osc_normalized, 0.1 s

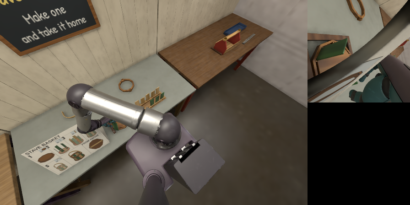R 421 204 135, -33 -22 -92, 59 -81 -2, 24, tips 15 28 124, 23 67 126, 6 67 125, -10 40 66, -22 39 59. Base. Camera -6 117 1034, 37 -29 -88, -61 -79 0

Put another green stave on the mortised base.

[0.006, -0.014, 0.004, 0.087, -0.056, -0.009, 0.42, 0.000, 0.000, 0.000, 0.000, 0.000, 0.000, 0.000, 0.000, 0.000, 0.000, 0.000, 0.000, 0.000, 0.000, 0.000, 0.000, 0.000, 0.000]
